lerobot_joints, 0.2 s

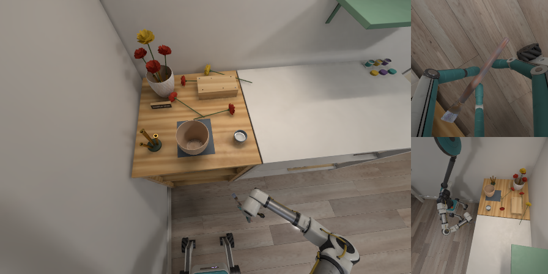R joints 63 64 -64 117 -124 87 111, 431 -285 331, -15 -14 -98, -51 86 -5, 30, tips 0 -5 198, 25 15 199, -26 14 200. Torso joints 10. Base. Camera 526 -11 1432, 42 -3 -91, -8 -100 0
{"j1.pos": 63.2, "j2.pos": 63.8, "j3.pos": -64.0, "j4.pos": 116.8, "j5.pos": -123.9, "j6.pos": 86.8, "j7.pos": 111.2, "grip.pos": 17, "thumb_x.pos": 0.0, "thumb_y.pos": -5.2, "thumb_z.pos": 198.2, "index_x.pos": 25.2, "index_y.pos": 14.7, "index_z.pos": 199.5, "middle_x.pos": -25.7, "middle_y.pos": 14.4, "middle_z.pos": 200.1, "t1.pos": 10.4, "forward.pos": 0.0, "left.pos": 0.0, "turn_left.pos": 0.0}

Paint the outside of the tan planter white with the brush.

{"j1.pos": 65.8, "j2.pos": 65.7, "j3.pos": -63.4, "j4.pos": 120.3, "j5.pos": -120.5, "j6.pos": 91.1, "j7.pos": 109.8, "grip.pos": 16, "thumb_x.pos": 0.0, "thumb_y.pos": 12.3, "thumb_z.pos": 190.7, "index_x.pos": 23.2, "index_y.pos": 1.3, "index_z.pos": 197.2, "middle_x.pos": -24.6, "middle_y.pos": 0.8, "middle_z.pos": 198.1, "t1.pos": 10.0, "forward.pos": 0.2, "left.pos": 0.0, "turn_left.pos": 0.0}
